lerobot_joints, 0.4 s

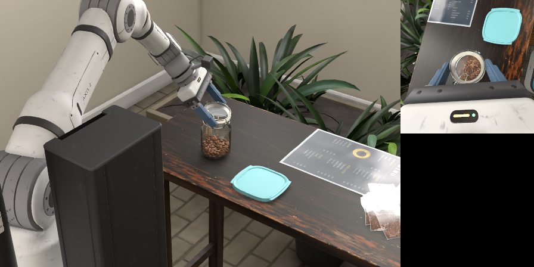R joints 70 61 68 -48 52 -55, 178 -712 131, -50 -33 -80, -32 93 -18, 77. Torso joints 535. Camera -661 478 965, 51 -68 -53, -80 -60 0
{"j1.pos": 70.1, "j2.pos": 61.2, "j3.pos": 68.2, "j4.pos": -48.2, "j5.pos": 52.0, "j6.pos": -54.7, "grip.pos": 70, "t1.pos": 535.2}

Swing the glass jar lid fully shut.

{"j1.pos": 69.6, "j2.pos": 67.2, "j3.pos": 57.9, "j4.pos": -43.9, "j5.pos": 62.3, "j6.pos": -66.4, "grip.pos": 69, "t1.pos": 535.2}
